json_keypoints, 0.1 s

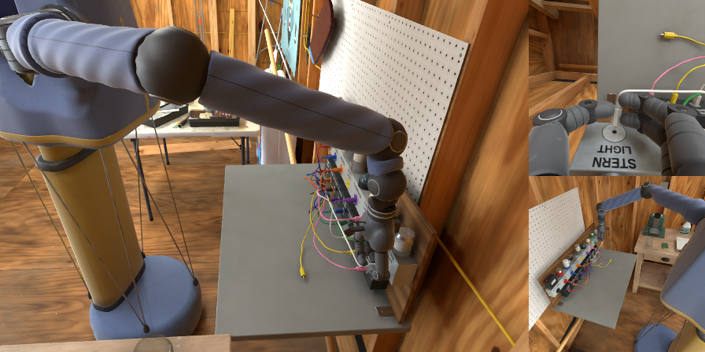R 985 -313 168, 4 3 -100, -33 94 1, 4, tips 0 -14 158, 15 11 161, -15 15 160. Base. Camera 874 -969 837, -21 81 -54, 97 26 1
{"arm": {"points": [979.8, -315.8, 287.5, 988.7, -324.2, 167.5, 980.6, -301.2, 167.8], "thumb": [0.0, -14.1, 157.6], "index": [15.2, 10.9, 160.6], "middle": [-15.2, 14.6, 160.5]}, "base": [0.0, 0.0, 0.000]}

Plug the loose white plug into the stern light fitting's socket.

{"arm": {"points": [989.5, -312.3, 285.6, 997.4, -319.7, 165.7, 990.1, -301.1, 165.7], "thumb": [0.0, 3.4, 146.4], "index": [15.2, -6.6, 150.2], "middle": [-15.2, -2.7, 151.0]}}
